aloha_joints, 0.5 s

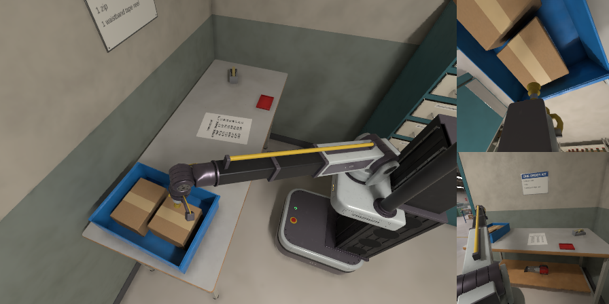R joints -37 104 175 175 -3 -90 65, 735 507 199, 22 10 -97, -45 -87 -19, 40. Torso joints 552. Camera 446 760 943, 21 -58 -79, -94 -34 0
[-0.650, 1.807, 0.175, 0.175, -0.055, -1.569, 1.135, 1.00, 0.552]

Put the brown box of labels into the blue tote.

[-0.636, 1.893, 0.145, 0.145, 0.002, -1.469, 1.128, 1.00, 0.552]
